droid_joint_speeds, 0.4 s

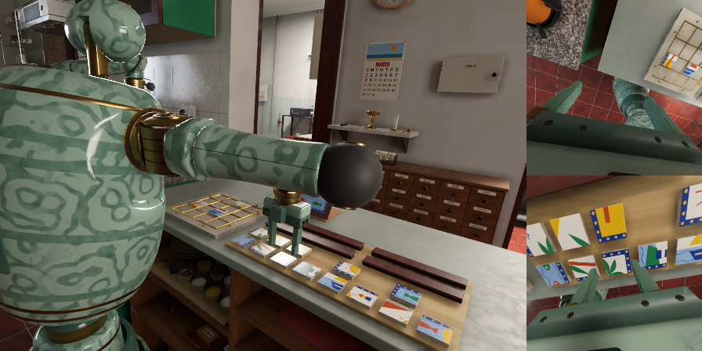R joints 107 89 -110 137 -129 96 25, 333 -359 54, 1 1 -100, -10 -100 -1, 59. L joints 147 64 -108 117 163 -127 98, 400 304 295, 0 0 -100, 0 -100 0, 110. Torso joints 256. Base. Camera -279 -662 413, 82 50 -26, 53 -84 6

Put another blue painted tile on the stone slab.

[-0.01, 0.03, 0.00, 0.01, -0.02, 0.01, 0.01, 0.46, 0.00, 0.00, 0.00, 0.00, 0.00, 0.00, 0.00, 0.00, 0.000, 0.000, 0.000, 0.000]
